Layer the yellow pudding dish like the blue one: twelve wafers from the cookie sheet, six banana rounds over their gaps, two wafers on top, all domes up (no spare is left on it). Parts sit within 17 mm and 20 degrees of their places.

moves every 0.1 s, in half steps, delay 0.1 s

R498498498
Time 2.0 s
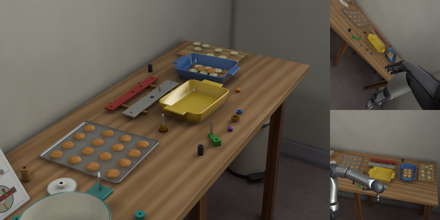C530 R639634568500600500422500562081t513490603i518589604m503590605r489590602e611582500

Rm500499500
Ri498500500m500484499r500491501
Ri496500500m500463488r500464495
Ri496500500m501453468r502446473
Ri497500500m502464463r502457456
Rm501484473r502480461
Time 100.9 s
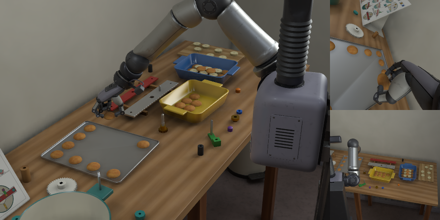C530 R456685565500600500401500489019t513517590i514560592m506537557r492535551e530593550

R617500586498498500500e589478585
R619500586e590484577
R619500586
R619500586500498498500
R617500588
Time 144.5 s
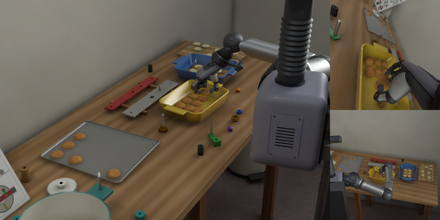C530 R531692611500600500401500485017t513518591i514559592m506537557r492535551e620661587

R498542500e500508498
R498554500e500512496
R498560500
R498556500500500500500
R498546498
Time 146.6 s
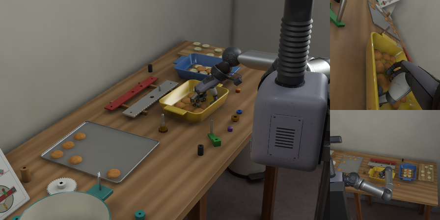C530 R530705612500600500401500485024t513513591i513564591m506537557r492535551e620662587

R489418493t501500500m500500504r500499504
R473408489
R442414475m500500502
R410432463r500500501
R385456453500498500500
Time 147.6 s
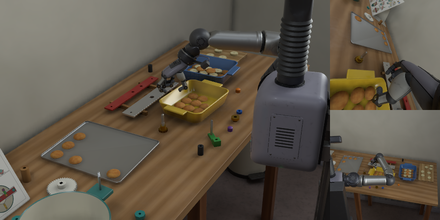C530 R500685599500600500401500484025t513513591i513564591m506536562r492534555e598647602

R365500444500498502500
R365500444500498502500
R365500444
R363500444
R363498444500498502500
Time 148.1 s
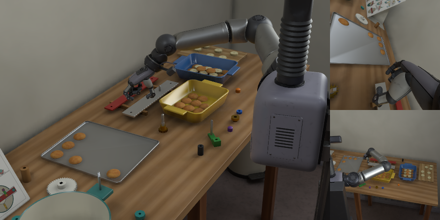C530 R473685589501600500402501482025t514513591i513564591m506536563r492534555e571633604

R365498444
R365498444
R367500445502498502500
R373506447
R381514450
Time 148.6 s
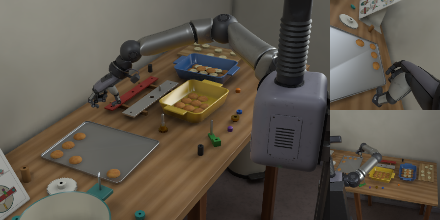C530 R446685578500600500402500481025t514513591i513564591m506536563r492534555e543628595

R400526456
R420538465
R444546476
R464546484e463546468
R481540492e476538481
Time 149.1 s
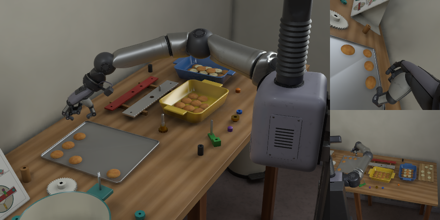C530 R428692570500600500402500481025t514513591i513564591m506536563r492534555e525634581

R491530495500500500500
R498518498
R500508498
hold
hold
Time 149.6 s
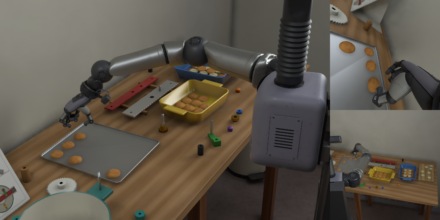C530 R426697570500600500402500481025t514513591i513564591m506536563r492534555e522639578

hold
hold
hold
hold
R504496496
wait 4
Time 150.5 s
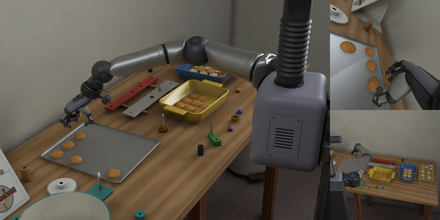C530 R427697569500600500402500481025t514513591i513564591m506536563r492534555e522639578

R500506498t499495501i499506501
R500516500
R502530500
R502540500
R502542498
R500540498
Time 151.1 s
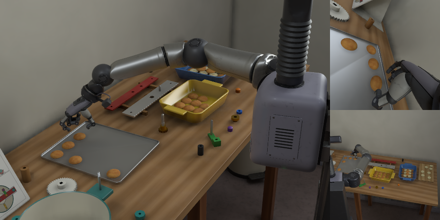C530 R427701570500600500402500481032t513508592i512570592m506536563r492534555e522641578

R500532498
R500522498
R502512496
R502506498
hold
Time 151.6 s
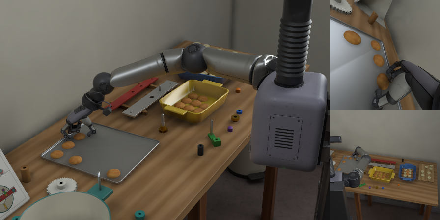C530 R427707570500600500402500481032t513508592i512570592m506536563r492534555e521644577

hold
hold
Rt501505499i501495499
hold
hold
Rt501505500i501495500
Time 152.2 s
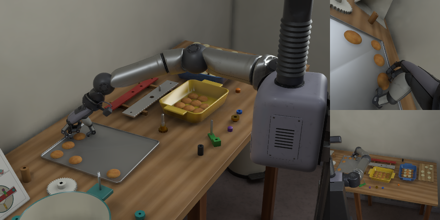C530 R427707570500600500402500481027t513512590i513566591m506536563r492534555e521644577

hold
Ri500495501
Rt500502500i500495501
Rt500499500i500499500
Rt499501499i500498499m500500498r500500498
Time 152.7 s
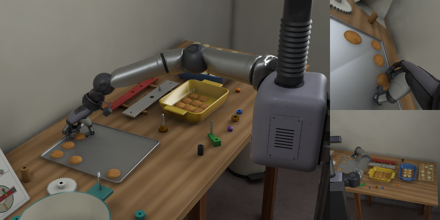C530 R427707570500600500402500481021t514515591i514562592m506536563r492534555e521644577

Rt500501499i500499499m500500497
Rt500503500i500497500r500500497
Rm500500497
Rt500503500m500500497r500500498
Ri500496499r500500498
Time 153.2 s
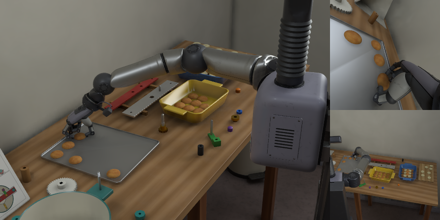C530 R427707570500600500402500481020t513516591i514561591m506537559r492534552e521644577

Rm500500498r500501498
hold
R500498498
R500488498
R502474498
R504452498i500498500
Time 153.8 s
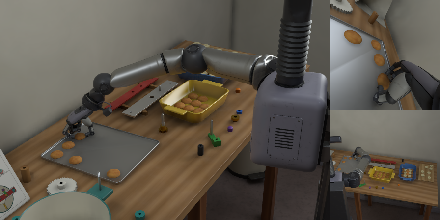C530 R427707570500600500402500481019t513516591i514560591m506537556r492535550e521644577

R510434499
R521414506
R541404515m500500501e545444543
R569410528
R596424539
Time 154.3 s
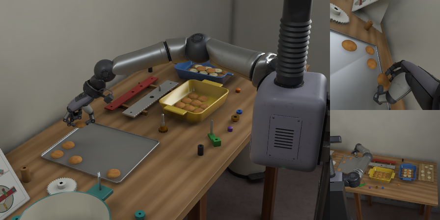C530 R429695571500600500402500481019t513517591i514561591m506537556r492535550e525636581

R617450548
R631472553500502500500
R635488556
R637496556t501502499i501496499r500500501e638510560
R637500554
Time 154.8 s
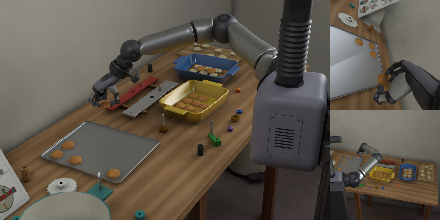C530 R451685581499600501402499482019t513517591i514561591m506537557r492535550e547628596

R637500556t500503499m500500499
R637500556500502498500i500496499r500500499
R637500556
R637500556
R637500556
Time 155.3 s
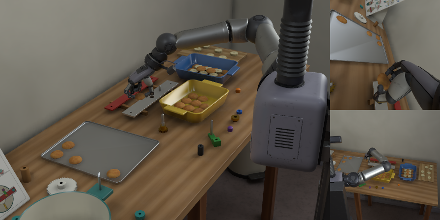C530 R478685594499600500402500483018t514518590i514560591m506537556r492535550e575634604

R636500558500502500500
R636500558
R636500558e614574457
R634500558498502498500e598570451
R630502557e587560448
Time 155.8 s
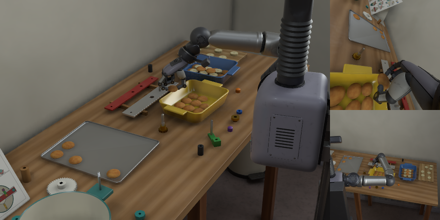C530 R505685606499600500401499484018t514518590i514560591m506537556r492535550e601650601

R625504555
R611510549
R596518541
R575526533
R554532522t500501500
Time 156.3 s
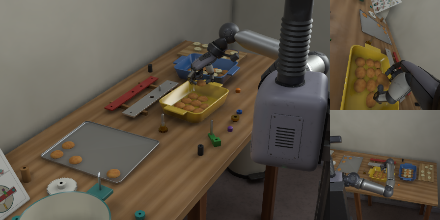C530 R529686617499600499401499484018t514518590i514560591m506537556r492535550e616660591

R533530514
R517526508i500497499r500500501
R508518503t500502499m500500501
hold
hold
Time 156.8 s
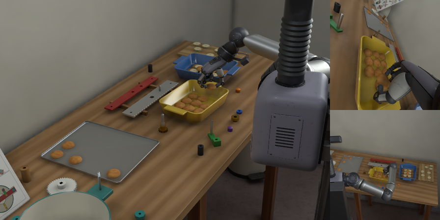C530 R537692620500600500401500484018t514518591i514559591m506536556r492535550e620663587

R498500498
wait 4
R496498500
hold
R496500500
hold
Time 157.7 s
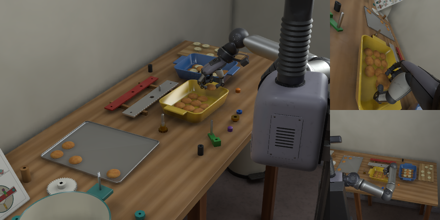C530 R536692620500600500401500484017t514518591i514560591m506537557r492535551e620663587

hold
hold
R500508498
R502522500
R504540500502502500500
R504554502
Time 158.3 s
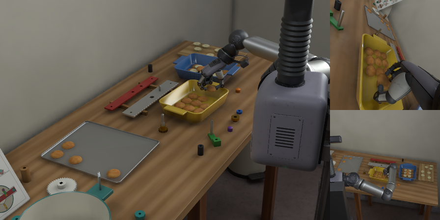C530 R537694620500600500401500484017t514518591i514560591m506537557r492535551e620663587

R504560500
R502556500
R500546500
R498534498e498510498
R498520498
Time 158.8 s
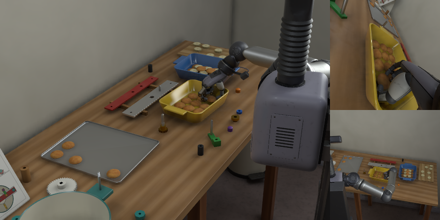C530 R537705621500600500401500485017t514518591i514560591m506537557r492535551e621664585

hold
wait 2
Rt499501500i500498500
R500498498t500501500i500499500
Rt500499500i500501500
R498496498t500498500i500502500
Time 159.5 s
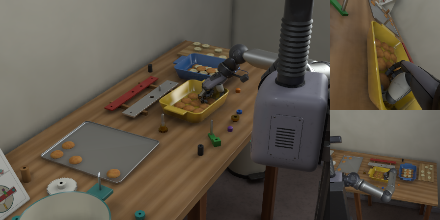C530 R537707621500600500401500485017t514518591i514560591m506537557r492535551e621665585

R498486498t500496500i500503500
R498474500t500496500i500503500
R498454498i500503500
R496438500m500500503r500499502
R488418499m500500504r500499504
